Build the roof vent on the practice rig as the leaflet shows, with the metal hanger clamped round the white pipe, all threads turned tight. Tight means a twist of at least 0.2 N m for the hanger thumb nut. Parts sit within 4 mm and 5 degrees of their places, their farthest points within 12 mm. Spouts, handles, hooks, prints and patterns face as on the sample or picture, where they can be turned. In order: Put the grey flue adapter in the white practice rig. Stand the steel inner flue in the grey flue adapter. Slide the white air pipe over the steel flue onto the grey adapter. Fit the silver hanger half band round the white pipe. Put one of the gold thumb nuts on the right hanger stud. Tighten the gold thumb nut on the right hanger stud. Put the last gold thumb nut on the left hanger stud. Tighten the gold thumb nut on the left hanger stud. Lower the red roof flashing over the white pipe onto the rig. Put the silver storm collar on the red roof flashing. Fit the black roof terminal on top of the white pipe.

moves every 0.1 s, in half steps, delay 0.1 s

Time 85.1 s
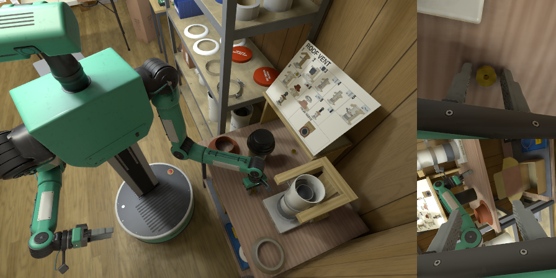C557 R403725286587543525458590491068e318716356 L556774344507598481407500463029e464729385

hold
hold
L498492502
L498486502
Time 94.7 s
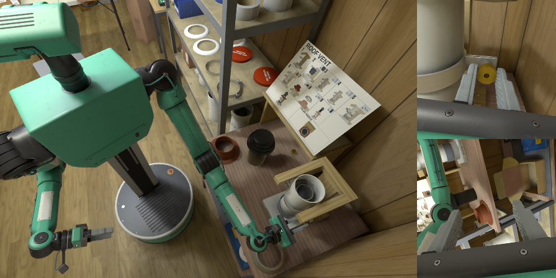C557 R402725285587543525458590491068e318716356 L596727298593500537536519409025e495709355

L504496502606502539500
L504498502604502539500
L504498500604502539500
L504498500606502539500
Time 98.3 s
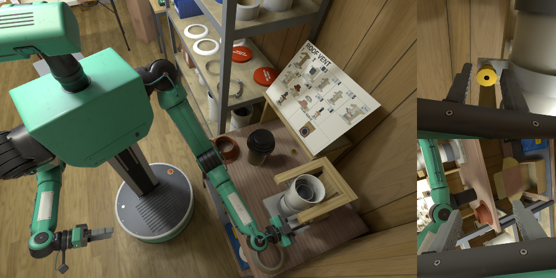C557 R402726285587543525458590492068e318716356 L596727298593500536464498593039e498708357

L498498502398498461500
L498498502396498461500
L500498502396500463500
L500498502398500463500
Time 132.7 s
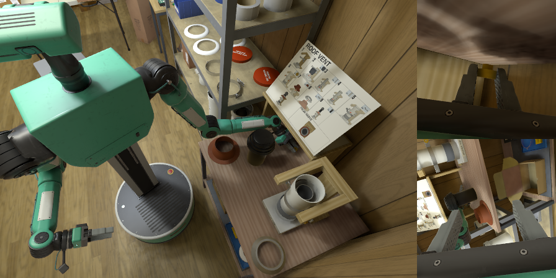C557 R403725286587543525458590491068e318716356 L623766404566554448561501579025e497721411

hold
hold
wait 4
L484496518510494492500
L466494540520488482500
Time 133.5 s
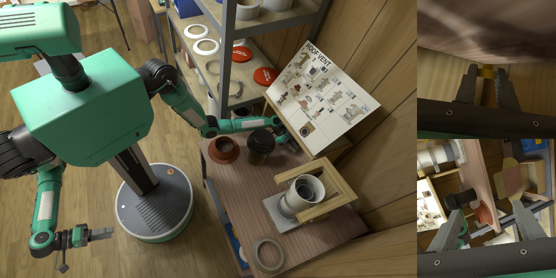C557 R403725286587543525458590491068e318716356 L623766404566554448561500579025e497721411

L444484564534482476500
L431470580546478474500
L421452585552476478500
L419440579554478484500
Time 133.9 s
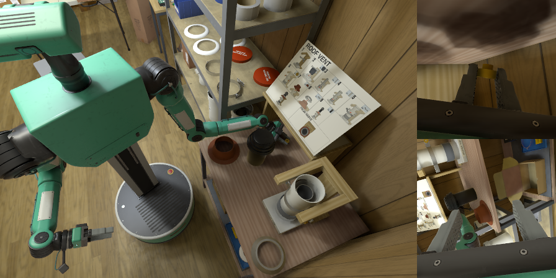C557 R403725286587543525458590491068e318716356 L610762419581553474547468582025e479728411

L426434560548482492500
L432434544540488498500
L436428530536492502500
L432422518532496506500
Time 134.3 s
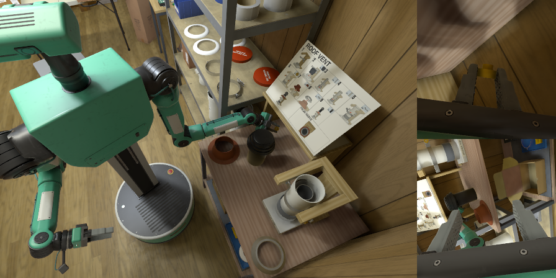C557 R403725286587543525458590491068e318716356 L595748430585553501537440572025e461731404

L428412504532502512500e460500494
L426402492530508516500e468500508
L432396474528514518500e484500516
L442396456526520518500e504500524
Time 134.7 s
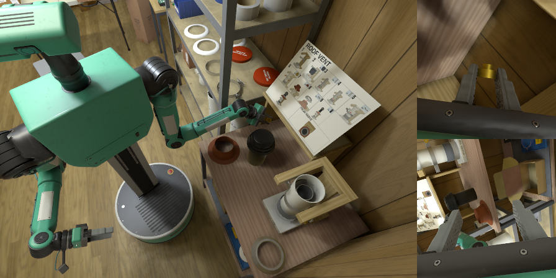C557 R403725286587543525458590491068e318716356 L579729430580559512544429555025e452732402

L464400432524528516500e530500530
L485410412520536514500e554498530
L505430392516542508500e562496520
L519450376514546502500e558496510
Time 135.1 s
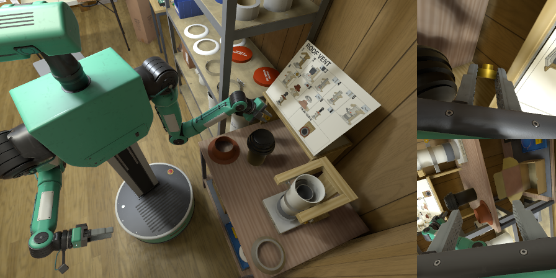C557 R402725286587543525458590491068e318716356 L573709415576565506560427532025e457731408

L519474366514546496500e540496502
L511492362512546492500e520498500
L501508362512546490500e498500500
L491522364512546486500e484500502
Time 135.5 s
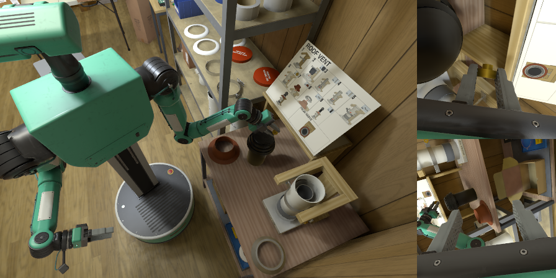C557 R403726286587543525458590491068e318716356 L576705387577563488564423504025e465731409

L483536366512544484500e470502508
L477546370514544480500
L475552376514542476500
L475558380514540474500
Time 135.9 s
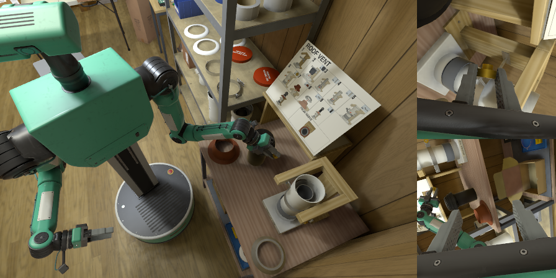C557 R403725286587543525458590491068e318716356 L573713360578555470550416477025e459731410

L479558388514538474500e488500520
L483554400514534474500e502498520
L492542424512526478500e508498514
L496530450508516484500e510498508
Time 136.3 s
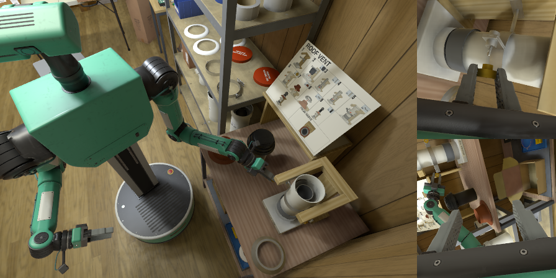C557 R403725286587543525458590492068e318716356 L570724337578544455525413458025e456731413

L498514476504508492500e508500506
L498504494502504498500e504500504
hold
hold
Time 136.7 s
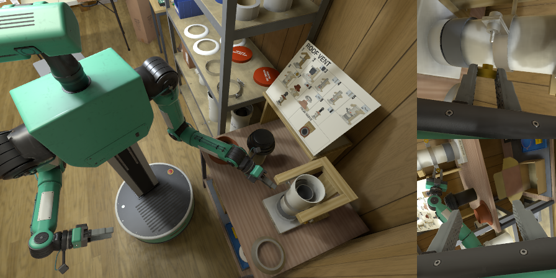C557 R403725286587543525458590492068e318716356 L570727333578541452518413454025e457731414

hold
hold
hold
L500500502
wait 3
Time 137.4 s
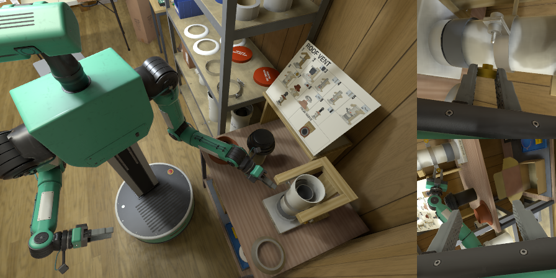C557 R403725286587543525458590491068e318716356 L570728333577542452519413454025e457731414

L514498506
L528496510
L532496510
L528498510
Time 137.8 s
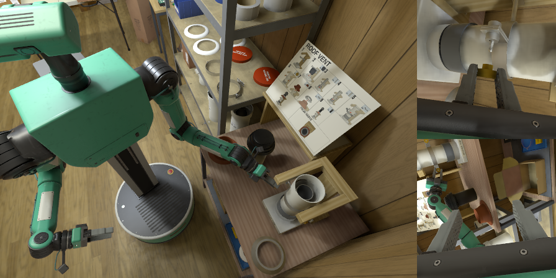C557 R402725285587543525458590491068e318716356 L574727334578542452519413454025e460731415

L520498510
L514498508
L512498506
L512498506
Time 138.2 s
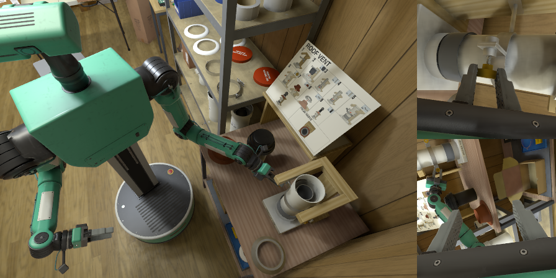C557 R403725286587543525458590491068e318716356 L578727336577542452519413454025e464730416

hold
hold
L500498502
hold
L500498502500500500516
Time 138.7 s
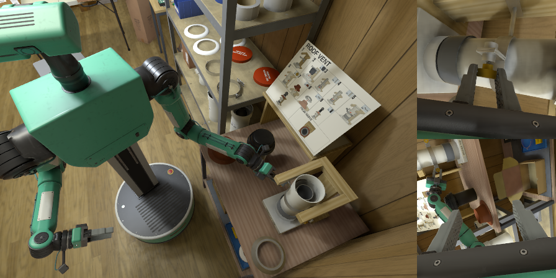C557 R402726286587543525458590491068e318716356 L580727336577541452518413454025e466730416

hold
hold
hold
L494496502
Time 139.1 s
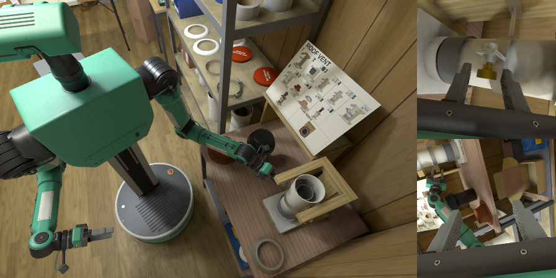C557 R403725286587543525458590491068e318716356 L580727336577542452519413454041e466730416

L480488512
L466480522502500498500
L456476528522500490500e472500522
L454478530546498482500e474500512
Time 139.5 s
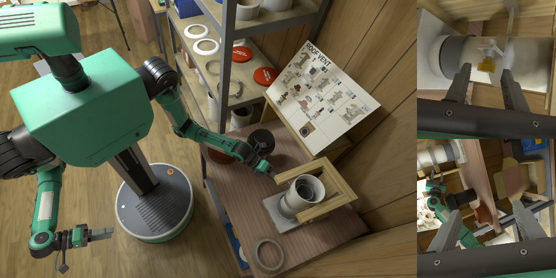C557 R403725286587543525458590491068e318716356 L575725339578542453517414452041e463730418

L462484522564496476500e482502496
L472490512572496474500e494502482
L482496502574494476500e508504474
L490502496574494478500
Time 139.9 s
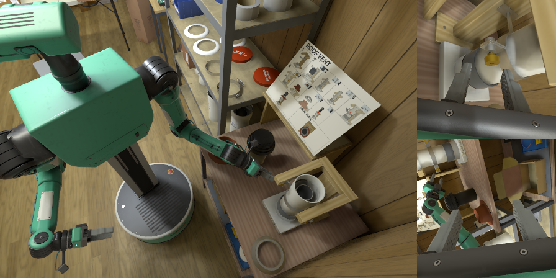C557 R402725286587543525458590491068e318716356 L568722343586544476506443418041e459730419

L498506490576494478500
L502506486576494480500
L502506482576492480500
L502508482576492482500e538496464
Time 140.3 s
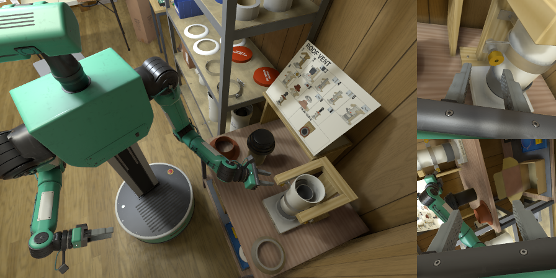C557 R403725285587543525458590491068e318716356 L568724340593536504506495400041e464731411

L504508480576490482500e542494464
L506508482574488484500e542494462
L508508484568486486500
L510506488562486486500
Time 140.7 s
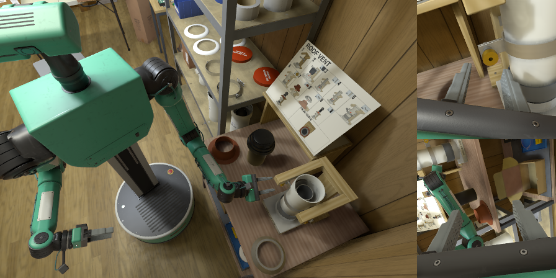C557 R403726285587543525458590491068e318716356 L569726336595516527516547413041e472730404

L510504490546490490500
L508502494530494494500
L504500500514496498500
hold
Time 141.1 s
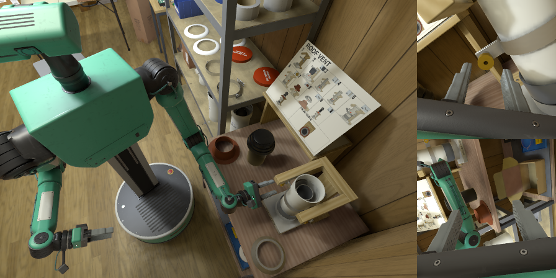C557 R403726285587543525458590491068e318716356 L571727334593500536526570433041e477729398

hold
L514498508
L528498514498500500500
L534498516
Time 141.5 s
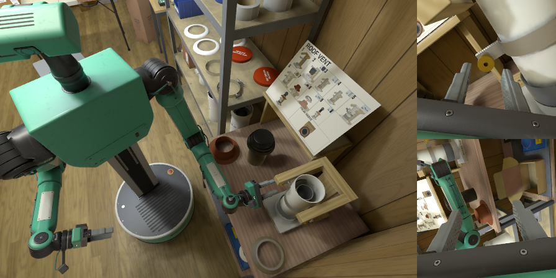C557 R402726285587543525458590492068e318716356 L573727335593500536526570433041e478728397

L530498514
L524498512
L520498510
hold
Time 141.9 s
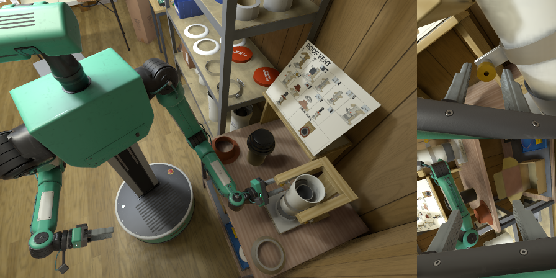C557 R403725286587543525458590491068e318716356 L579727337593500536526569433041e482727398

hold
hold
L500498502484500494500
L500498502464500486500
